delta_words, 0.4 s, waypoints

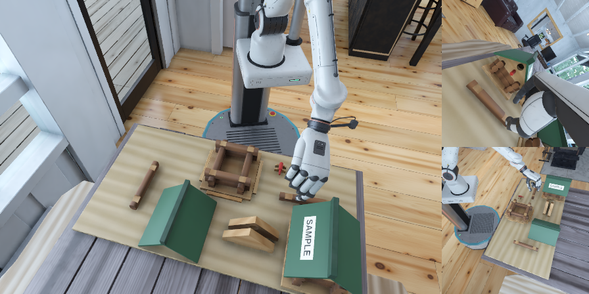R 244 779 474, -28 96 -9, -8 -11 -99, 23, tips 21 35 176, 22 98 178, 9 62 105, -14 57 94, -31 55 84. Base. Camera 872, 0 77 64, 100 0 0

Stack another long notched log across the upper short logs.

R right 40 down 8 near 8 tipaway 8 cw 4 tipleft 27 open 1t500500500i499500500m500500500r500500500l501500499 B500500500
